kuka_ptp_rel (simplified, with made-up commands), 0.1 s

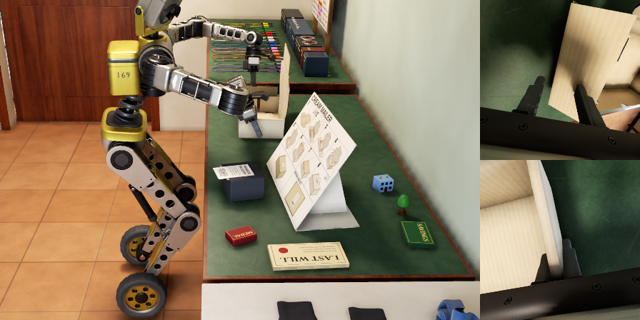R joints 80 39 -98 121 -129 83 -86, 426 -127 22, 42 -6 -91, -13 -99 0, 9. L joints 85 57 -87 96 108 -76 29, 453 208 86, -5 -40 -91, -12 -91 41, 46. Torso joints 327. Base. Camera 55 -2137 915, 13 89 -44, 99 -14 3

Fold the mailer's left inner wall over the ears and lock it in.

R: GRIP(7.0)
L: PTP_REL {A1 0.06, A2 -2.14, A3 0.18, A4 1.19, A5 -0.93, A6 0.74, A7 3.37}
L: GRIP(45.9)
